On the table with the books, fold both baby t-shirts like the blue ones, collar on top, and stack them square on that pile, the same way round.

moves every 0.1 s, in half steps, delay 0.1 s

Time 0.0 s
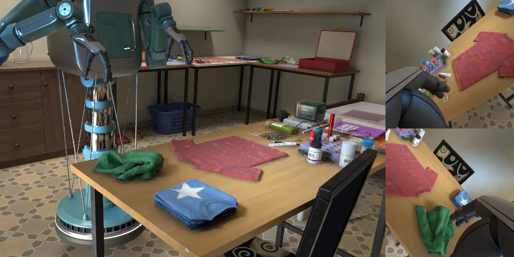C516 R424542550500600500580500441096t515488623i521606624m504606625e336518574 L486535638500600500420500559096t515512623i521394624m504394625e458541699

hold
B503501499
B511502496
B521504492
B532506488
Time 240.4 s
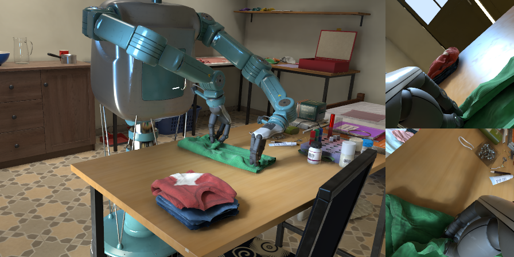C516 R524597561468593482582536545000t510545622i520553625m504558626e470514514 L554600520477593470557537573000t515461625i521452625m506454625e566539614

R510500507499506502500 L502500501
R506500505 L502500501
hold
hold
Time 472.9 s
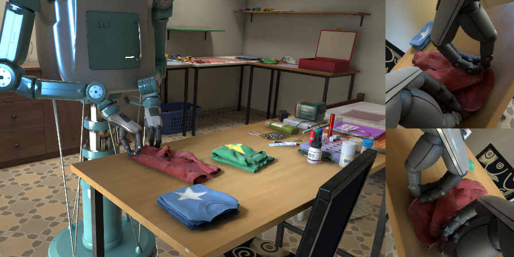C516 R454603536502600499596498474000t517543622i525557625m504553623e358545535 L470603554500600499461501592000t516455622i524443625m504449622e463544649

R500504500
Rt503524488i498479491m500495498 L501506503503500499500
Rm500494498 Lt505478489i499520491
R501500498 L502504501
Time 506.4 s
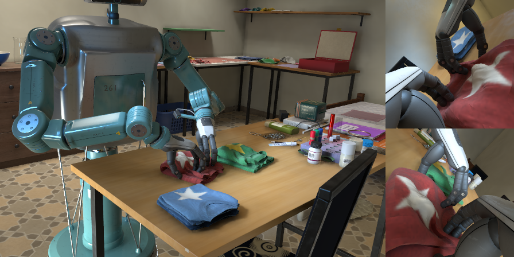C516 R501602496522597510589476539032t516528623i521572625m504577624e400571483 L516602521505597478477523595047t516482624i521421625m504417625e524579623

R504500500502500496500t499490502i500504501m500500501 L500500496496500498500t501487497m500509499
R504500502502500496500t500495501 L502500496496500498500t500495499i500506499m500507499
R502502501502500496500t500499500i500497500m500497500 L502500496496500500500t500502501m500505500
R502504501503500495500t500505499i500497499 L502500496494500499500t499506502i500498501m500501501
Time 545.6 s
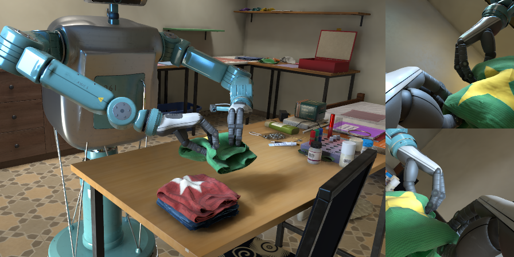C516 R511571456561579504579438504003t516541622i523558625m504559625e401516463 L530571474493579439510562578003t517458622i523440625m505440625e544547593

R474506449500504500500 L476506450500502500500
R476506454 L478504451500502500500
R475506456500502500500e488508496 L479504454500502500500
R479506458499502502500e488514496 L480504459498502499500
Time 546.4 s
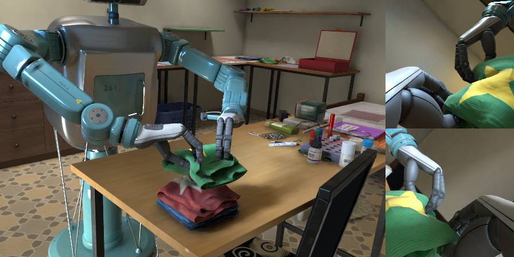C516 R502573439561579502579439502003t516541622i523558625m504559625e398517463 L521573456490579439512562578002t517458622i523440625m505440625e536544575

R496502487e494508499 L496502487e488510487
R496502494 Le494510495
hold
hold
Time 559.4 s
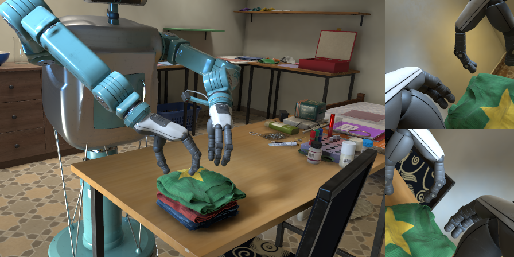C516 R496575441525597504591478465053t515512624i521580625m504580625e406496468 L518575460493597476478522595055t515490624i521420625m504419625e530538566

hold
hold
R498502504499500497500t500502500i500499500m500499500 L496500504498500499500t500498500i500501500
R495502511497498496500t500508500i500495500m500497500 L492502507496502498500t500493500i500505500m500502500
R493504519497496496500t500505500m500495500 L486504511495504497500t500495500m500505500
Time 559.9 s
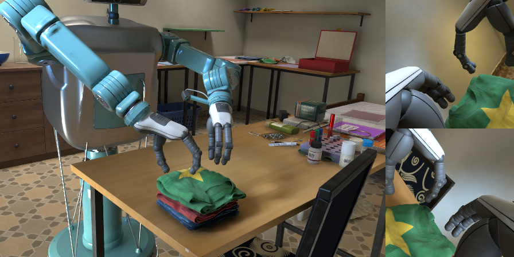C516 R496575441526597503591477465053t515513624i521580625m504581625e405496468 L518575460494597475479523595053t515487624i521420625m504419625e531539567

R492504525496494494500t500508499i500495499m500497499 L481504515495506497500t500495500i500505500
R491506527495492493500t500501500i500498500m500498500 L479506516493508496500t500496500i500504500m500505500
R491506527495492493500t500503500i500495500m500495500 L479508516493508496500i500505500m500505500
R493508523498494495500t500502500 L482508513495506497500t500496500m500505500
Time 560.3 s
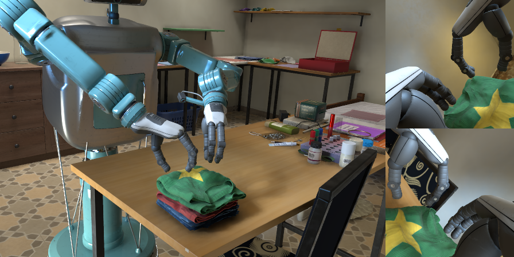C516 R495576446529596502591473469041t515520624i521575625m504577625e401497467 L514576463494596472483527595042t515481624i521425625m504424625e533541570

R496510518499496497500m500495500 L485510508496504498500t500495499i500504499m500502499
R499514511499498497500t500505500i500497500m500499500 L490516502t501488497i499508498m500503499
R500522504t499500500i500500501m500499500 L494522499t500499500i500501500m500501500
R502532501t500503500i500497500m500498500 L496530498t500497500i500502500m500502500
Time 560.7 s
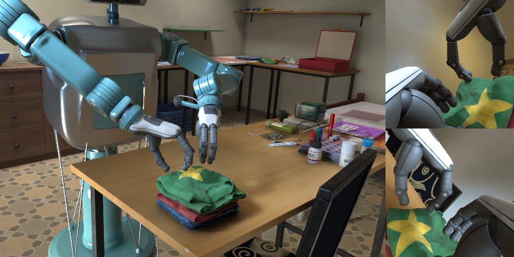C516 R494578450532595501591469473033t516523624i521570625m504572625e398501465 L511579464495595469486530594026t516472623i521433624m504429624e533544572

R504538502t500499500i500501500m500499500 L496538498t499506501i500496501m500500501
R503542504 L497542496
R501540503 L497540496
R500530500 L498530499
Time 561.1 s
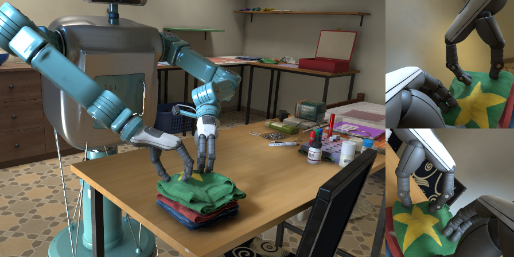C516 R494585450532595501591469473033t515523624i521571625m504571625e399506464 L510585464495595469486530594031t515476624i521430625m504429625e531547572

R500520500t500498500i500501500m500502500 L498520499t500502501i500498500m500498500
R500512500t500497500 L500512500t500502501
Rt500495501i500503500m500503500 L500506500t500504501i500497500m500497500
R498502499t500495501 Lt500504500m500497500
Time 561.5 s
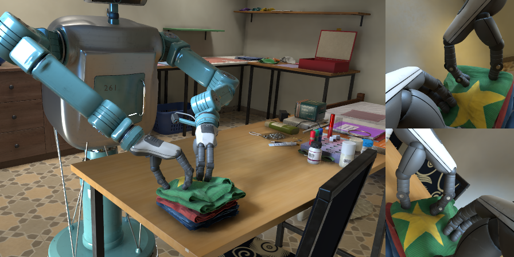C516 R494590450532595501591469473035t515522624i521572625m504572625e399511463 L510590464495595469486530594035t515478624i521428625m504428625e530550572

R498500499t499495501 Lt500505500
Lm500498500
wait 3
Rt500498499 Lt499503500
hold
Rt499497499i500501500m500501500 Lt499504500i500498500m500499500
R496494498 L502494501
R495484497t499497500i500502500m500502500 L503484504t499504500i500498500m500498500e510486503
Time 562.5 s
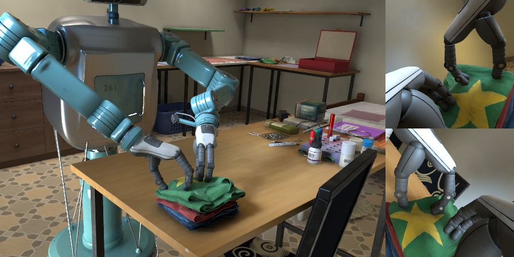C516 R494590450532595501591469473042t515518624i521575625m504575625e398510463 L510590464495595469486530594041t515482624i521426625m504425625e530550572

R493470496 L504468506
R491460496t499497501i500502500m500502500 L504458509t500504500i500498500
R489452495t500498501i500501500 L504452509t500501500
R490454497t500501500 L504454509t500499500
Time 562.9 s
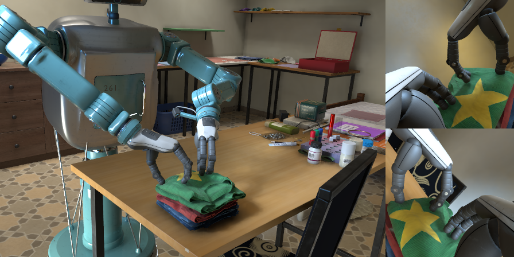C516 R492583449532595501591469473047t514515624i521577625m504577625e396504464 L511583465495595469486530594047t515486624i521424625m504423625e533546573

R492462498 L503462508
R495474497t501501500i500501500m500501500 L504472506i500499500m500499500
R494484495 L505484507498502499500
R490490493498498499500t500498500i500502500m500502500 L509492509t500502500i500497500m500497500
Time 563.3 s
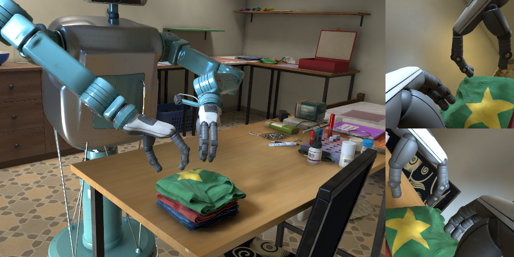C516 R491576449533595501591469473047t515516624i521577625m504577625e394499465 L512576467495595469486530594047t515485624i521423625m504423625e535543574

R483492489497494496500t500498500i500503500m500503500 L514492516496504498500
R475490483496492494500i500502500m500502500 L521490521493508496500
R467488477496490491500t500496500i500505500m500504500 L528486529491510496500t500504500i500496500m500496500
R462484472494488490500t500498500i500502500m500502500 L534484535490510497500t500502500i500498500m500498500e531488549
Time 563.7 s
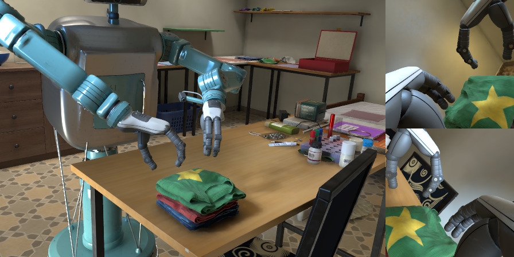C516 R487574446535594501591466476051t515514624i521580625m504580625e389501464 L515574470496594466490533594051t515486624i521420625m504420625e538543578

R458482468494488490500t500493500i500506500m500507500 L537482538488512496500t500507500i500494500m500493500
R456480467495488488500t500498500i500501500m500502500e431552499 L540482540488514496500t501502500i500499500m500498500
R453480468495486488500t500493500i500506500m500506500e434556503 L539480542488514496500t501506500i500494500m500494500
R453482465495488488500t500498500i500502500m500501500 L539480542488514496500t500501500i500498500m500499500
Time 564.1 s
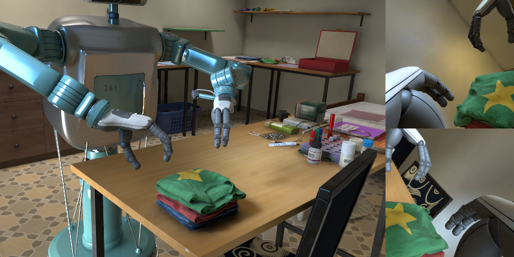C516 R478570439543590500590458487061t515509624i521584626m504585625e372513463 L523570478495591458500542591061t515491624i521416625m504415625e546540592

R455480469495488488500t500493500i500507500m500506500 L538482539488512496500t500507500i500493500m500494500
R459482471495488488500t500498500i500502500m500502500 L538484537488512496500t500502500i500499500m500499500
R464484473496490489500t500493500i500507500m500507500 L533484532490510497500t500507500i500494500m500494500
R469488478498492490500t500498500i500502500m500502500 L529486528492508498500t500502500i500499500m500498500
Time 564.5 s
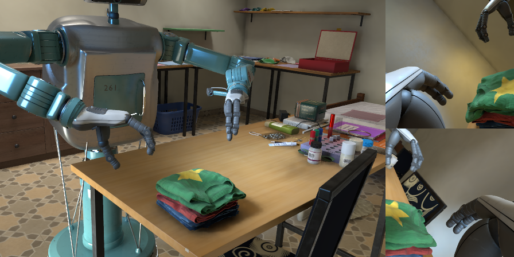C516 R469566433550587500587450497071t515504624i521590626m504590625e364520465 L531566486494587451510550586070t515496624i521411625m504411625e549536603

R477490484499494493500t500494500i500506500m500506500 L519492521494506499500t500507500i500493500m500493500
R486494488499496497500 L513494513496504500500
R494498495m500504500
hold
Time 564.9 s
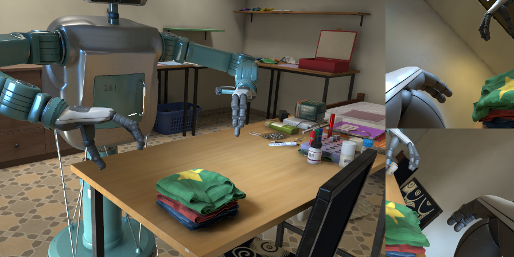C516 R465564429553585501585447501083t515498624i521596626m504596625e362521465 L535564490492585447513553584083t515503624i521404625m504404625e550534607

L500500500
hold
hold
hold
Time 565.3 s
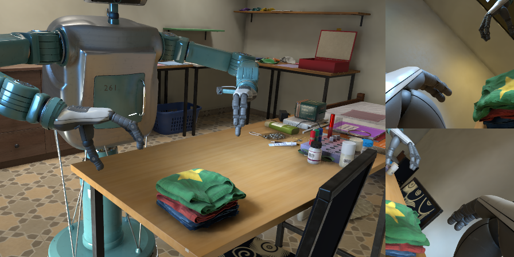C516 R465564429553585501585447501085t515497624i521596626m504597625e362521465 L535564490492585447513553584085t515503624i521403625m504403625e550534607

hold
hold
hold
hold
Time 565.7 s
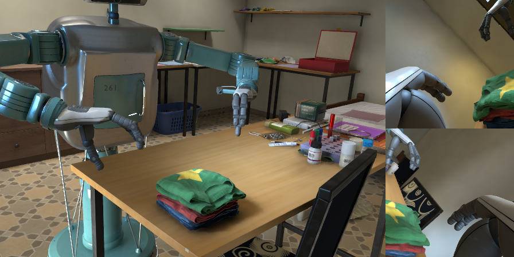C516 R465564429553585501585447501085t515497624i521596626m504597625e362521465 L535564490492585447513553584085t515503624i521403625m504403625e550534607

done
